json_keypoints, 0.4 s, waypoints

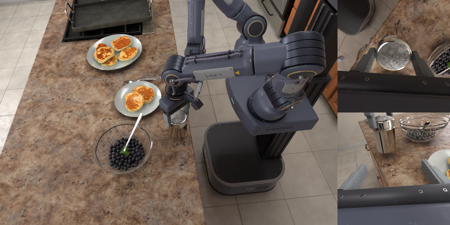R 414 92 69, 37 90 -21, 93 -38 0, 110. L 449 246 124, 0 0 -100, 82 57 0, 72. Camera 487 759 835, -1 -60 -80, -99 9 -5
{"right": {"points": [370.0, -16.7, 94.7, 354.1, 116.4, 69.0, 474.5, 67.3, 68.9]}, "left": {"points": [448.6, 246.5, 243.8, 486.3, 272.1, 123.6, 410.8, 220.0, 123.9]}}

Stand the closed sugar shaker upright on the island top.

{"right": {"points": [360.7, -44.8, 117.2, 344.7, 88.3, 91.6, 465.1, 39.3, 91.5]}, "left": {"points": [466.0, 344.8, 246.5, 500.3, 368.2, 126.7, 432.9, 321.7, 126.4]}}
